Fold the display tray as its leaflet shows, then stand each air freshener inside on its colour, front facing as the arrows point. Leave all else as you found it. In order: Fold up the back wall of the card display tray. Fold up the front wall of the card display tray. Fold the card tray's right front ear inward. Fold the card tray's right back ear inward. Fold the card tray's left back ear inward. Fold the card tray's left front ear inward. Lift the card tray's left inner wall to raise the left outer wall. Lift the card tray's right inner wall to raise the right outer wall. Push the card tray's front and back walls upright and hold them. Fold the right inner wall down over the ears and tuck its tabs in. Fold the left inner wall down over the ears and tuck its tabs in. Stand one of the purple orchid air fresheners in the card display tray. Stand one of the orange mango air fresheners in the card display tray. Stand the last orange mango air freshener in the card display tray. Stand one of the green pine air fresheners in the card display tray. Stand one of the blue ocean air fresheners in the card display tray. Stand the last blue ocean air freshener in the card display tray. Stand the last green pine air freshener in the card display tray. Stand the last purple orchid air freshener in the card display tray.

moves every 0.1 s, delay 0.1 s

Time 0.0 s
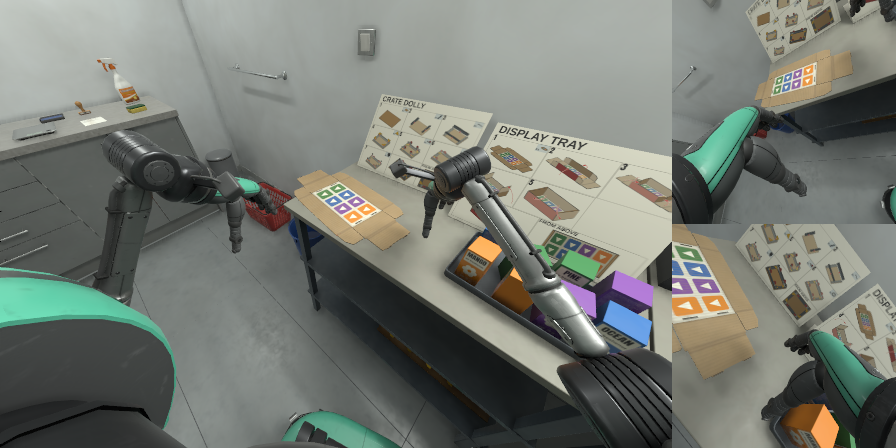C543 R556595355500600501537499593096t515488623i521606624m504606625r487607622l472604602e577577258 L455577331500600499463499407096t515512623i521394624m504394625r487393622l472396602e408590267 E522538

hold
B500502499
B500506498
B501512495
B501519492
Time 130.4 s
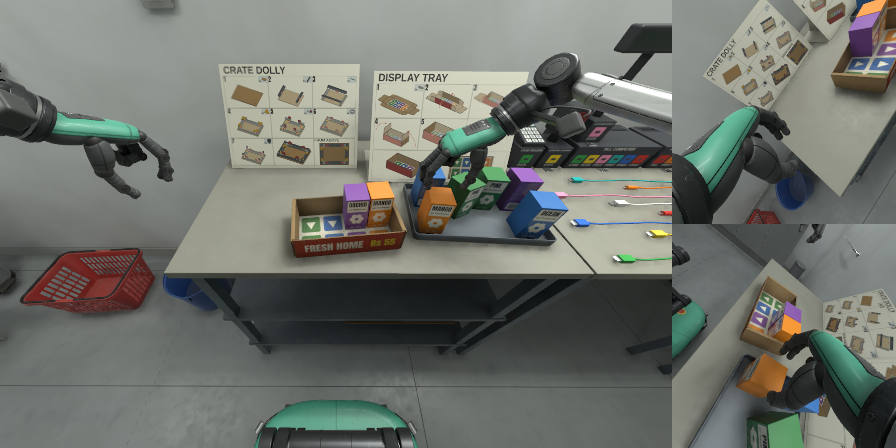C547 R561576346500600500401500511062t515508625i524585625m506585625r490540566l479539560e612527269 L414561330500600500457500410042t515481624i524425625m507425625r490460566l479461559e372529232 E500538

R500516499
R500514500
R500511500
hold
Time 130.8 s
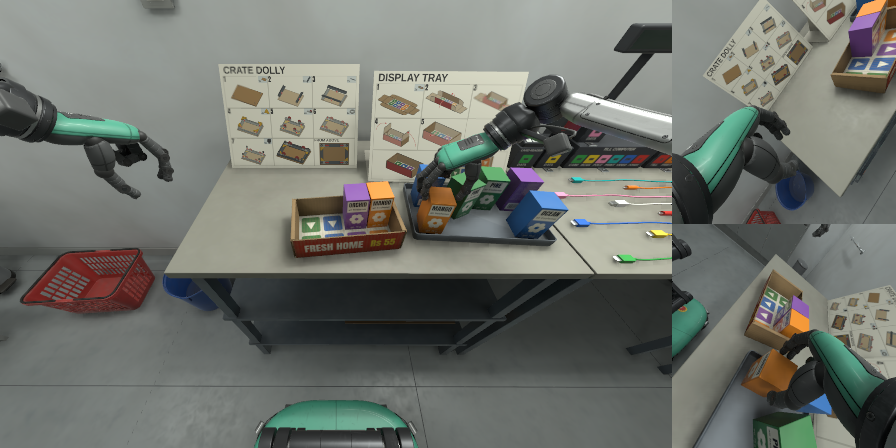C547 R561582346500600500401500510062t515508625i524585625m506585625r490540566l479539560e613529269 L414561330500600500457500410042t515481624i524425625m507425625r490460566l479461559e372529232 E500538

hold
hold
Rt500505500i500495500m500495500
hold
Ri500495500m500495500
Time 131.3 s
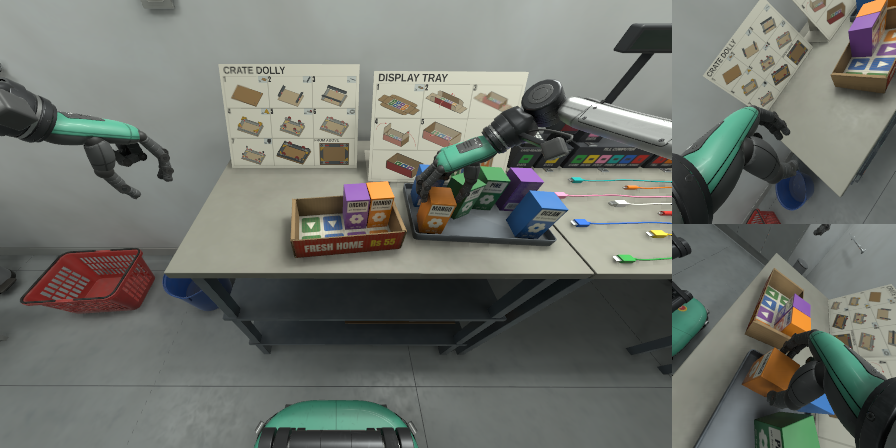C547 R561582346500600500401500511058t515511625i524583625m506583625r490540566l479539560e613529269 L414561330500600500457500410042t515481624i524425625m507425625r490460566l479461559e372529232 E500538

Rt500504500i500495500m500495500
Rt500504500i500495500m500495500
Rt500501500i500499500m500499500
Rt500505499i500499500m500499499r500500499l500500499
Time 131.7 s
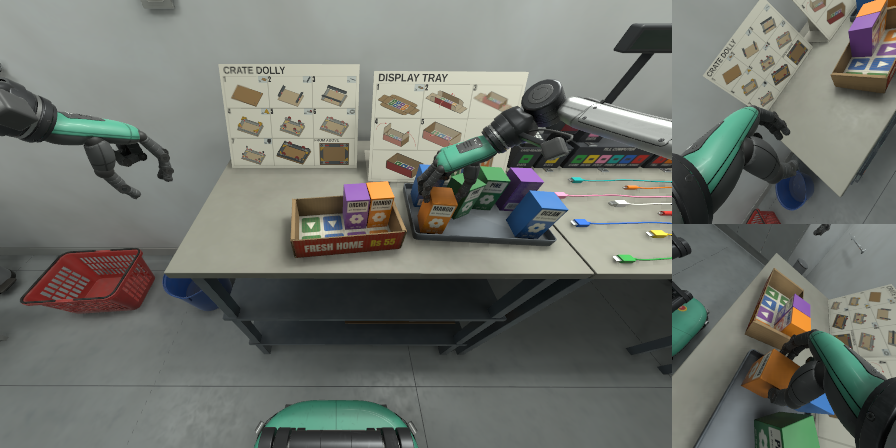C547 R561582346500600500401500511052t515512625i524579625m506579626r490540566l479539560e613529269 L414561330500600500457500410042t515481624i524425625m507425625r490460566l479461559e372529232 E500538

Rt500510499i499497500m500497499r500500497l501500497
Rt501512499i499495500m500495499
Rr500500497l501501497
R500497499t501512499i500493499m500493499r500500497l501500497
R500491499l500500498
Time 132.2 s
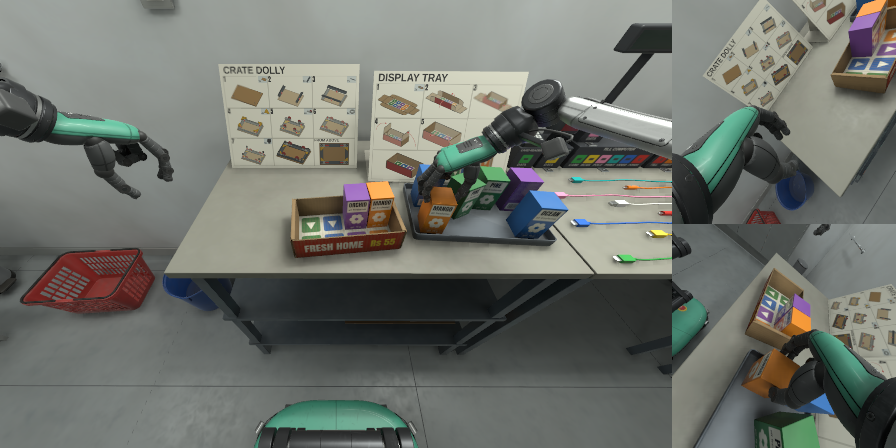C547 R561582346500600500401500511050t515515624i524579626m507579625r490540563l479540556e613529269 L414561330500600500457500410042t515481624i524425625m507425625r490460566l479461559e372529232 E500538

R500481500r500500497l500500498
R499470501e498486501
R499462500r500501497l500501498
R499458500
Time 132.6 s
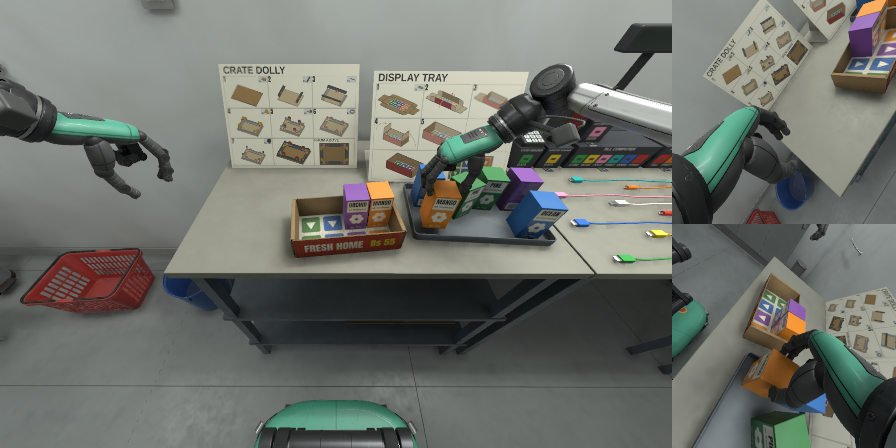C547 R560574346500600500401500511049t515514625i524578625m507578625r490540559l479540554e612525269 L414561330500600500457500410042t515481624i524425625m507425625r490460566l479461559e372529232 E500538

R500458499
R500457500r500501498l500501498
R500467500
R499483500
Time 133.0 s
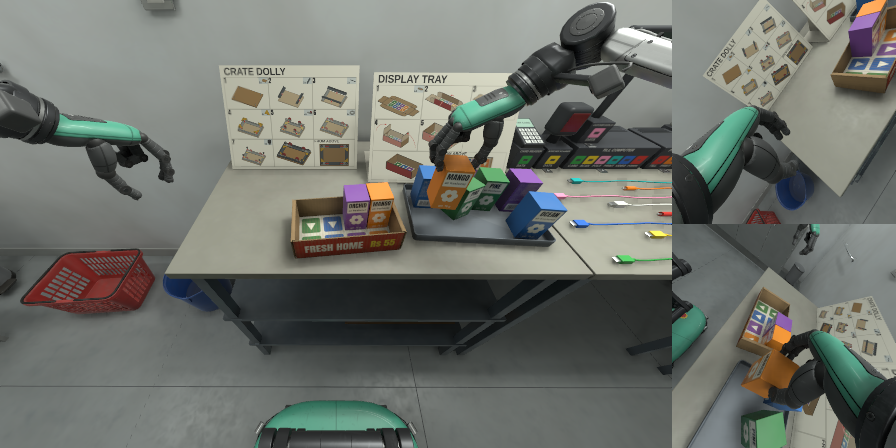C547 R561557346500600501401500511049t515514625i524578625m507578625r490541557l478541552e611521270 L414561330500600500457500410042t515481624i524425625m507425625r490460566l479461559e372529232 E500538

Rr499501499l500501500
hold
hold
R478495493500496500500e496493503
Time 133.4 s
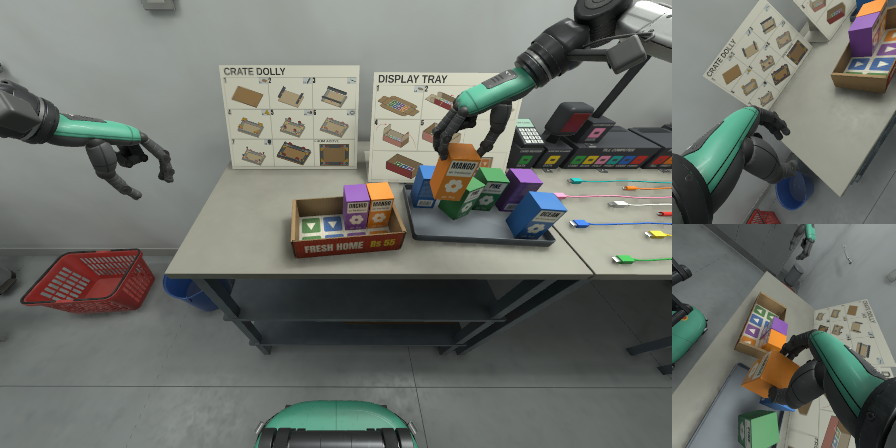C547 R560554346500600500401500511049t515514625i524578625m507578625r490542556l478542551e611520270 L414561330500600500457500410042t515481624i524425625m507425625r490460566l479461559e372529232 E500538

R455492486499493500500
R442494482500491499500
R443500482500491500500
R450504485500491500500e486497513
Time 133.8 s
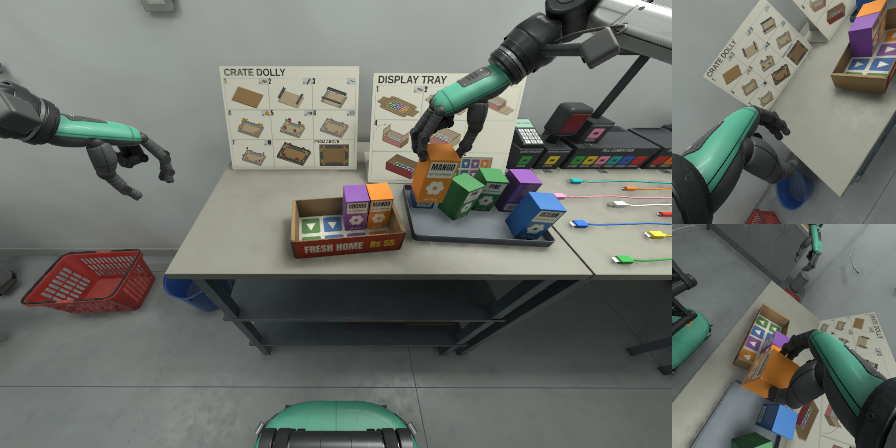C547 R543553341501600500400501501049t515514625i524578625m507578625r490542556l478542551e607519274 L414561330500600500457500410042t515481624i524425625m507425625r490460566l479461559e373529233 E500538

R460506488500493500500
R473505491500495501500
R483503494500497501500
R493501497
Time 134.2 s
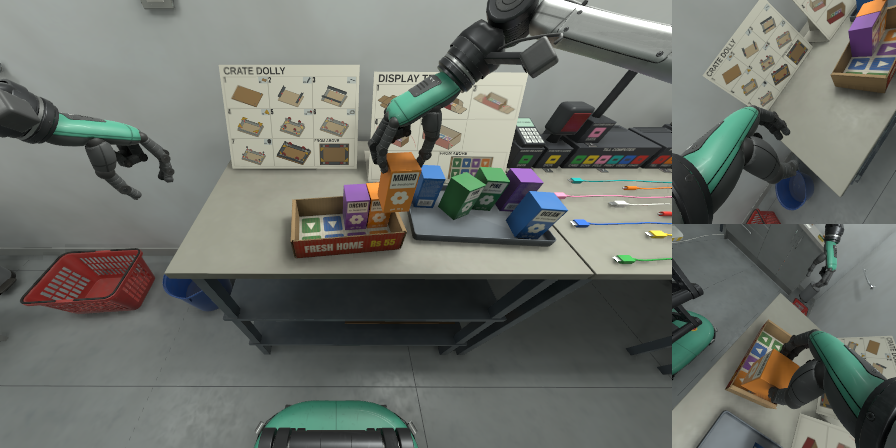C547 R528555336501600500400501491049t515514625i524578625m507578625r490542556l478542551e602518277 L414561330500600500457500410042t515481624i524425625m507425625r490460566l479461559e373529232 E500538

R498500499
hold
hold
hold
R500503499500499500500
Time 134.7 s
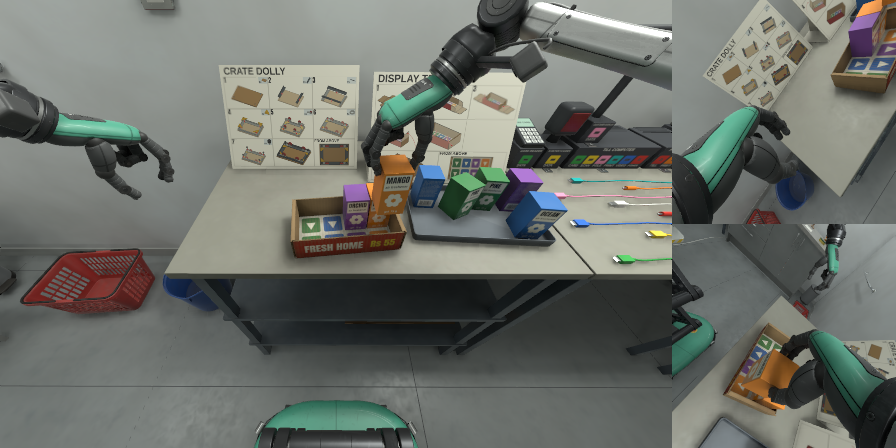C547 R527555336501600500400501491049t515514625i524578625m507578625r490542556l478542551e602518278 L414561330500600500457500410042t515481624i524425625m507425625r490460566l479461559e372529232 E500538

R500508499500498500500
R500513499
R501516500
R501520500
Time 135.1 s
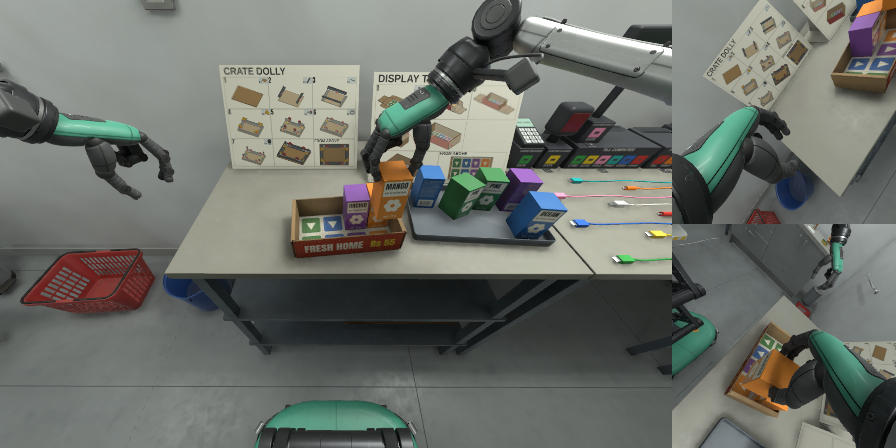C547 R527560336501600500401501489049t515514625i524578625m507578625r490542556l478542551e602520278 L414561330500600500457500410042t515481624i524425625m507425625r490460566l479461559e372529232 E500538

R500523500e501507501
R500523500e501505500
R500523500
R501524500
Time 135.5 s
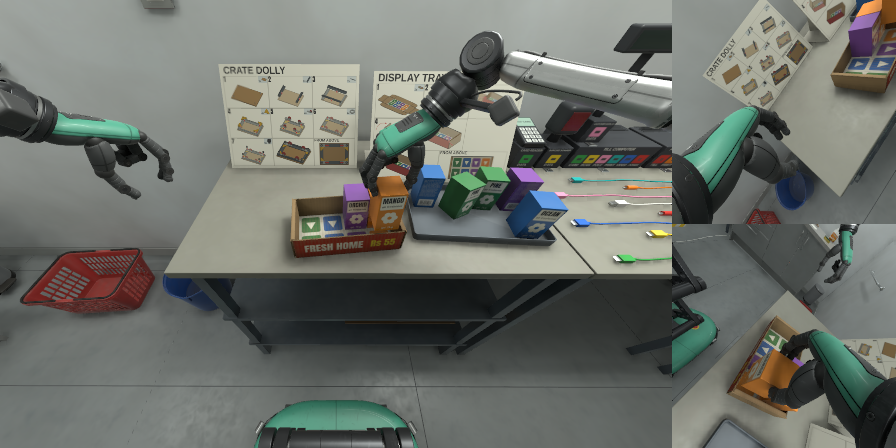C547 R527570336501600500401501489049t515514625i524578625m507578625r490542556l478542551e603523278 L414561330500600500457500410042t515481624i524425625m507425625r490460566l479461559e373529232 E500538

R503528499
R503527499
R502523499
R501517499
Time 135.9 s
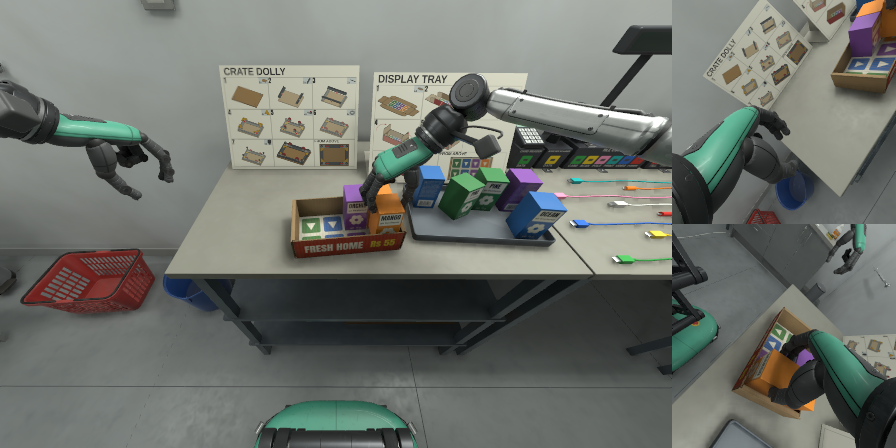C547 R528581336501600500401501489049t515514625i524578625m507578625r490542556l478542551e604528278 L414561330500600500457500410042t515481624i524425625m507425625r490460566l479461559e372529232 E500538

R500511499t501509499i499496500m499496499e500501500
R500505499t500503500i500499500m500499500
Rt500499500i500501500m500501500
R500503500t500499500i500501500m500502500
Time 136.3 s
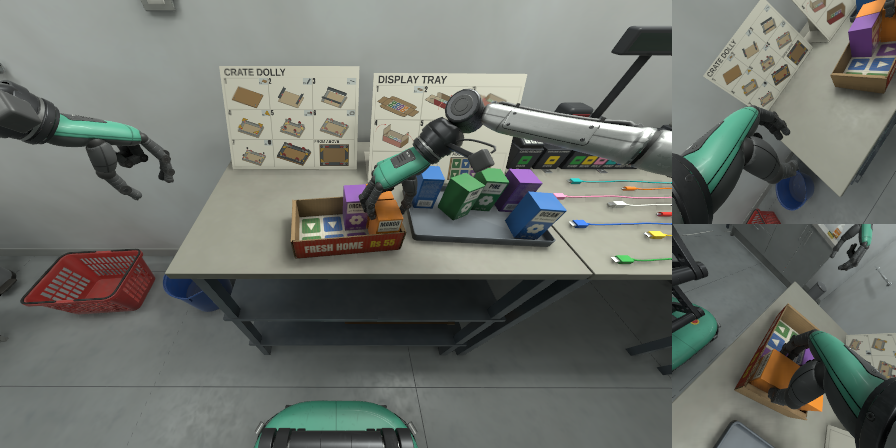C547 R528584336501600500401501489051t515513625i524579625m507579625r490542556l478542551e604528278 L414561330500600500457500410042t515481624i524425625m507425625r490460566l479461559e373529233 E500538

Rt500499500i500502500m500502500
Rt500498500i500503500m500502500
Rt500495500i500505500m500505500r500499501l500499501
Rt500496500r501497503l500500503
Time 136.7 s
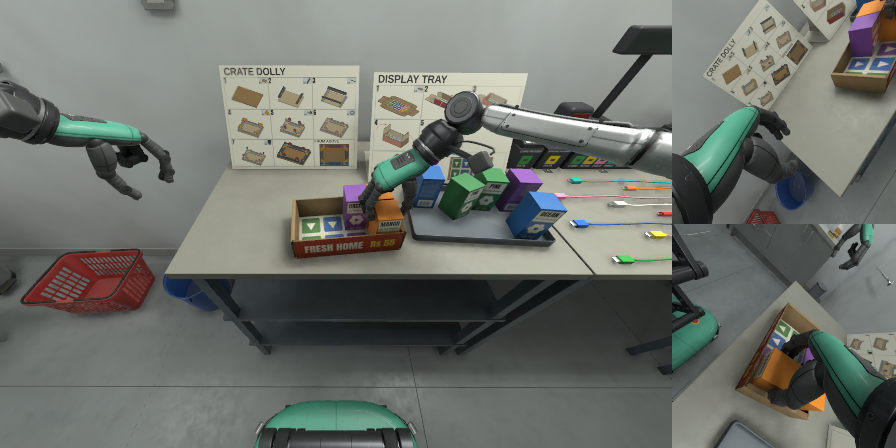C547 R528584336501600500401501489057t515510625i524582625m507582625r490542556l478542551e604528278 L414561330500600500457500410042t515481624i524425625m507425625r490460566l479461559e372529233 E500538

Rt500498500r500498506l500499504
Rl501498506
R500497500t500501500r500500503
R500483500r500500502l500500502
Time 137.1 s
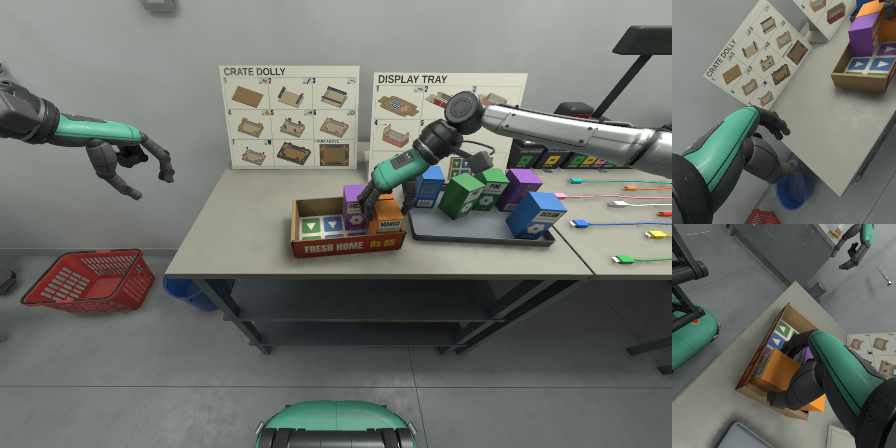C547 R528584336501600500401501489062t515508625i524585625m507585625r490540562l478540557e604528278 L414561330500600500457500410042t515481624i524425625m507425625r490460566l479461559e372529232 E500538

R502468501t500497500i500503500m500503500r500500502l500500502
R511463505500506501500i500504500r500500502
R522469510500514501500m500503500r500500502l501499502
R535480516499523500500r500500502e517491482
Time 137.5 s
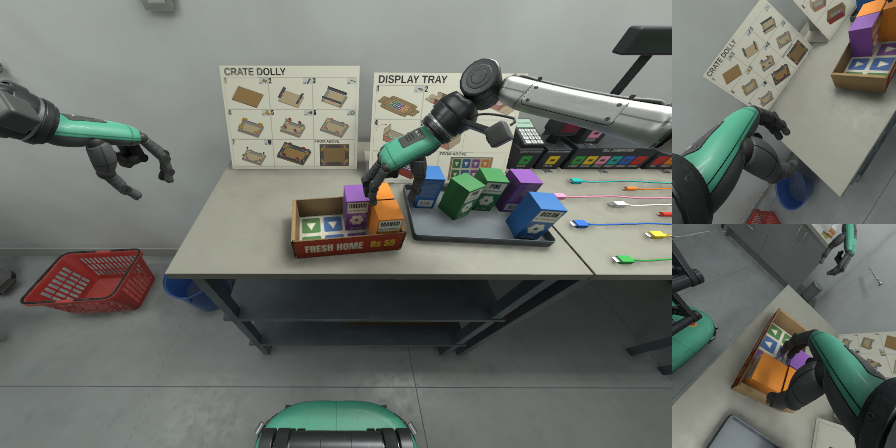C547 R532571338500600500400500498067t515506625i524588625m507588625r490540564l478539559e607525275 L414561330500600500457500410042t515481624i524425625m507425625r490460566l479461559e373529233 E500538

R544488521500529500500e518491480
R548493523500532500500
R548495522500532499500
R548500522500531499500
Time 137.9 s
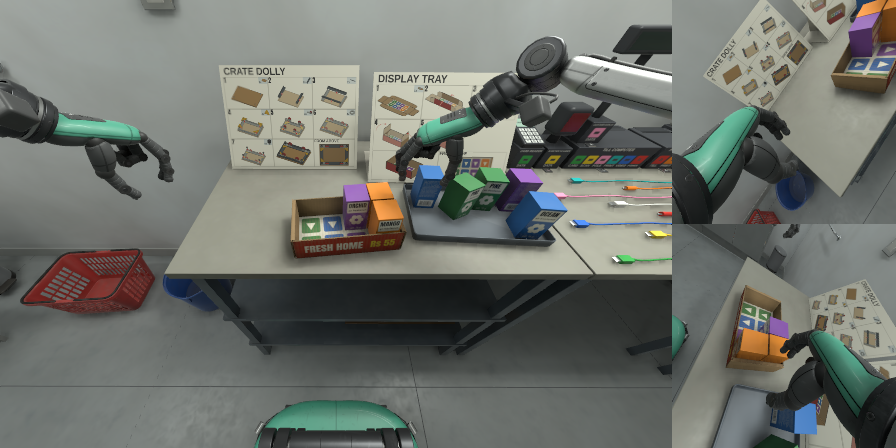C547 R551567347500600500409500541068t515505625i524588625m507588625r490540566l479539560e614522267 L414561330500600500457500410042t515481624i524425625m507425625r490460566l479461559e372529233 E500538

R547502522500531499500
R547506523500531500500e509498486
R546508522500531500500
R542509519500527499500
